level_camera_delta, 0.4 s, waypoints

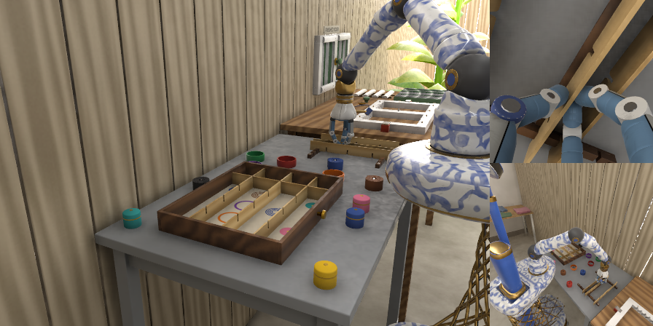R 348 420 1454, 0 100 0, -49 0 -87, 5, tips 0 -11 148, 9 6 147, -8 6 148. Base. Camera 458, -1 32 95, 100 2 0

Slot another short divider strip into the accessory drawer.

R500500500500500500514t500524484i473483478m528483476 B500500500
